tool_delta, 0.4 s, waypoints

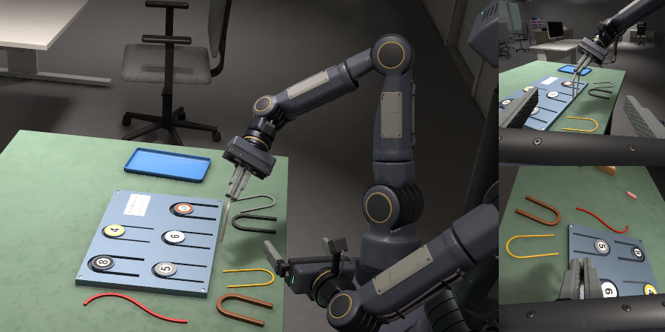R 32 838 1414, -34 57 -75, -89 -45 6, 5. L 154 772 1124, -35 7 94, 94 10 34, 110. Camera 989, 4 48 88, 100 -8 0

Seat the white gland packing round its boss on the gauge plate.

R496506504499500501495 L500500500
